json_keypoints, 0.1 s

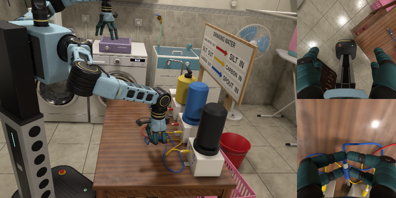R 153 -596 53, 1 0 -100, 59 81 1, 0, tips 19 -7 107, 19 8 108, -19 11 107, -19 -12 107. L 454 -6 373, 0 0 -100, 0 -100 0, 112, tips 19 66 131, 19 -66 131, -19 -66 131, -19 66 131. Base. Camera -528 -985 652, 75 49 -45, 58 -81 8
{"right": {"points": [152.4, -596.2, 172.6, 147.6, -603.9, 52.5, 159.3, -587.7, 52.7], "thumb": [18.6, -6.9, 107.3], "index": [18.6, 7.9, 107.6], "middle": [-18.6, 11.2, 107.0], "ring": [-18.6, -11.6, 107.1]}, "left": {"points": [454.7, -6.5, 493.4, 454.4, -72.2, 373.3, 454.4, 59.5, 373.5], "thumb": [18.6, 66.1, 131.0], "index": [18.6, -66.1, 131.1], "middle": [-18.6, -66.1, 131.1], "ring": [-18.6, 66.1, 131.0]}, "base": [0.0, 0.0, 0.000]}

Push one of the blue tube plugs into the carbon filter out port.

{"right": {"points": [111.3, -661.5, 158.0, 104.3, -669.2, 38.1, 119.7, -656.4, 38.0], "thumb": [18.6, 4.2, 97.7], "index": [18.6, -9.6, 91.2], "middle": [-18.6, -5.6, 92.6], "ring": [-18.6, 6.1, 91.8]}, "left": {"points": [454.9, -6.6, 493.3, 454.6, -72.2, 373.1, 454.6, 59.5, 373.4]}, "base": [0.1, -0.2, 0.000]}
